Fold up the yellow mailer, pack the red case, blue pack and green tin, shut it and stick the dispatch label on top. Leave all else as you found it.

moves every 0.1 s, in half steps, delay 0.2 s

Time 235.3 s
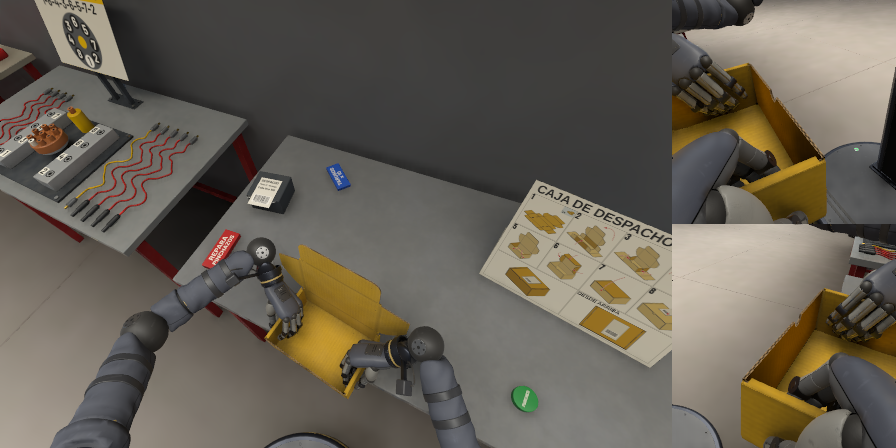C556 R490717280470586459411489543003t516537624i523557625m504555624r488552620l472553609e543693217 L442717312476586456423510563007t519463624i521441624m504442624r488439621l472441609e376678304

L498512498
R500502502t498528487i496481491m501495498 L500512500t498490497i500501500
R507502507t497524489i496483492m501496498 L506510505496498504500t498487495i500503499m500501499r500501500
R519502516t497521491i498485494m501497499r501497499 L517506512500498502500t499486495
R533502531498498502500t498519493i502489496m500497499 L532504523498496500500t498486495i499505499m500503500l500501500
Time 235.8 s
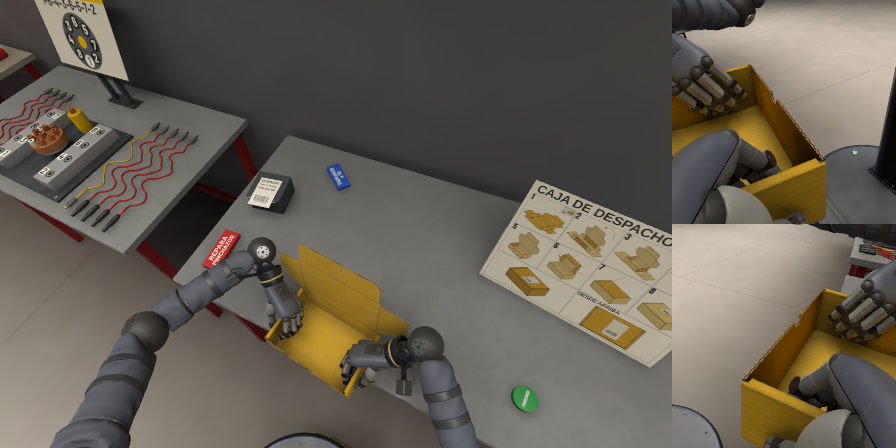C556 R490717280470586459410489543003t515537624i521557625m504555624r488552620l472553609e543693217 L442716312475585455423511563007t518464624i521441624m504442624r488439621l472441609e376678304

R546504541498496500500t499518493m500498499r500498499 L543504532496494500500i499506498m500502500r500501500
R554504547500494500500t499517494i501490496 L550504539498492502500
R557504552500494500500 L552504541498492502500
R559504554498492502500t499516494m500498499 L552504541498492502500t498486495r500501500
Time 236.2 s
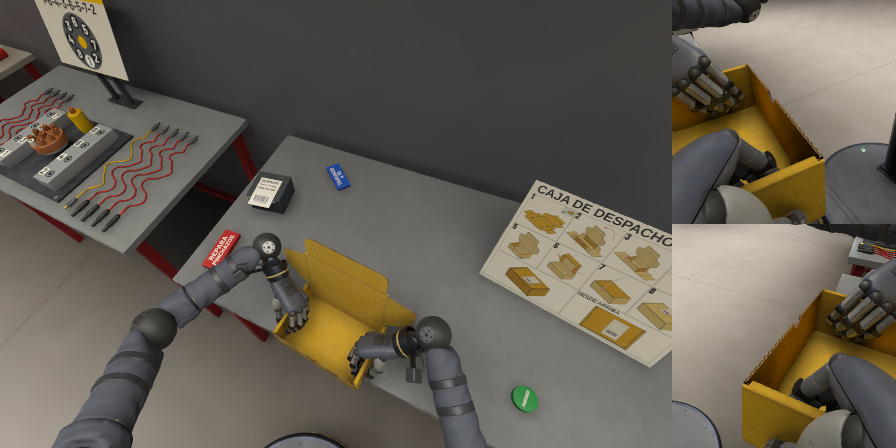C556 R496716286471586458410489541004t514537624i520557625m504555625r488552621l472553609e543690222 L448716316477586455422511561005t519462623i520442624m504443624r488440621l472442609e382677305

R557504554498492500500t499515494 L552504541498492502500
R553504549500494500500 L550504539498492502500m500502499
R548504543500494500500e482434561 L547504537498492500500r500501500
R537504532e483440553 L535506528
